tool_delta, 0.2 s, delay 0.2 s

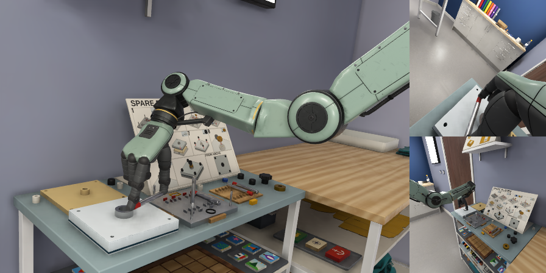R -102 291 745, 1 100 2, -51 2 -86, 66, tips 19 -2 149, 20 112 152, 8 53 77, -13 50 69. Base. Camera 377, 2 19 98, 100 -9 0

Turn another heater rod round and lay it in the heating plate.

R499458498505500566485t501521501i501486502m500501499r500502499
